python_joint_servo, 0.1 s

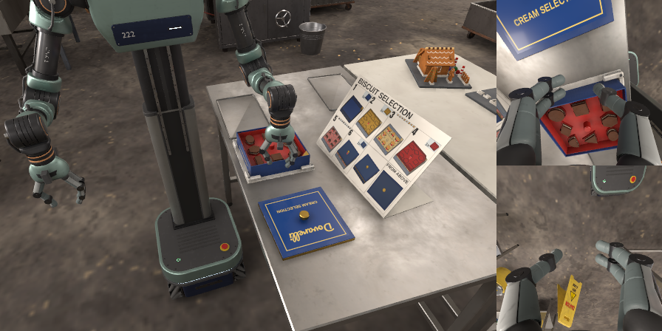R joints -1 27 113 29 -110 -79, 402 -340 153, 0 0 -100, 0 100 0, 50, tips 0 -34 145, 12 33 146, -12 33 146. L joints -4 15 110 16 -105 72, 393 300 104, 0 0 -100, -39 -92 0, 42, tips 0 30 145, 12 -29 147, -12 -28 147. Torso joints 904. Base. Camera 1189 -25 822, -73 20 -65, 30 95 -4
right.servo_j([-0.010, 0.468, 1.966, 0.498, -1.913, -1.385])
right.gripper.move(0.050)
right.move_thumb(0.000, -0.034, 0.145)
right.move_index(0.012, 0.033, 0.146)
right.move_middle(-0.012, 0.033, 0.146)
left.servo_j([-0.064, 0.265, 1.916, 0.280, -1.840, 1.258])
left.gripper.move(0.042)
left.move_thumb(0.000, 0.030, 0.145)
left.move_index(0.012, -0.029, 0.147)
left.move_middle(-0.012, -0.028, 0.147)
torso.move(0.904)
base.move(0.000, 0.000, 0.000)

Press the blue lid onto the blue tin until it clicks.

right.servo_j([-0.012, 0.470, 1.968, 0.500, -1.912, -1.383])
right.gripper.move(0.049)
left.servo_j([0.096, 0.223, 1.729, 0.233, -1.817, 1.060])
left.move_middle(-0.012, -0.029, 0.147)
